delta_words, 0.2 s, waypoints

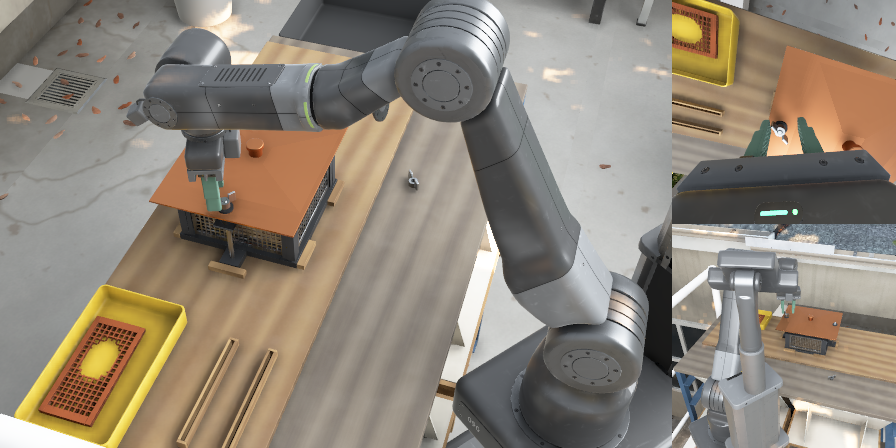R -183 883 889, 0 100 0, -3 0 100, 38. Camera 1894, -1 73 68, 100 1 0

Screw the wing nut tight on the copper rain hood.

R left 14 down 1 away 19 ccw 6 close 1
